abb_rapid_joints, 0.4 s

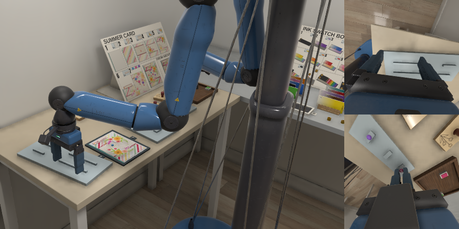R joints 21 -24 118 -4 -96 -69, 263 -304 46, -5 -6 -100, 73 -68 0, 11. L joints 20 1 100 0 -102 -124, 422 341 72, -1 0 -100, 97 -23 0, 94. Torso joints 766. Base. Camera -244 1160 810, 32 -82 -48, -92 -39 5
T_ROB_R: MoveAbsJ [21.2,-23.6,117.7,-4.2,-95.6,-68.5], vmax, fine, tool0;
T_ROB_R: g_MoveTo 11.0;
T_ROB_L: MoveAbsJ [20.1,1.5,100.0,-0.1,-101.7,-123.7], vmax, fine, tool0;
T_ROB_L: g_MoveTo 93.7;
Set_torso [765.9];
Set_base [0.0,0.0,0.0];

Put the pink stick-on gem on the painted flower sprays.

T_ROB_R: MoveAbsJ [11.3,-23.5,123.3,-3.7,-102.0,-59.0], vmax, fine, tool0;
T_ROB_R: g_MoveTo 8.6;
Set_base [0.1,0.0,0.0];
